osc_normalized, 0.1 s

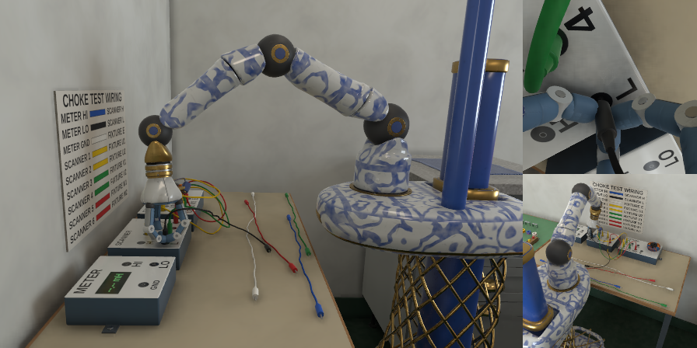R 597 154 862, -10 16 -98, -50 84 19, 5, tips 0 -18 133, 6 4 133, -5 2 133. Base. Camera 413 1010 1210, -3 -98 -21, -100 3 3

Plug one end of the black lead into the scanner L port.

[0.000, 0.000, 0.000, 0.000, 0.000, 0.000, 1.00, 0.000, -0.025, 0.006, 0.062, 0.038, 0.019, -0.063, 0.031, 0.019, 0.000, 0.000, 0.000]
